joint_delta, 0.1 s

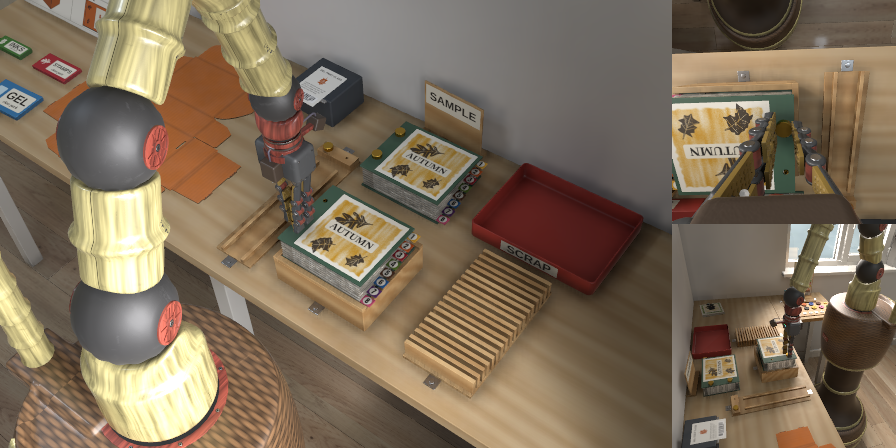R joints -18 21 25 112 0 21 -162, 471 143 932, 0 0 -100, 1 100 0, 19. Torso joints 319. Base. Camera -253 -620 2075, 49 45 -75, 61 -79 -8

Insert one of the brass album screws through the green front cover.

R499500503502498493503490 B500500500
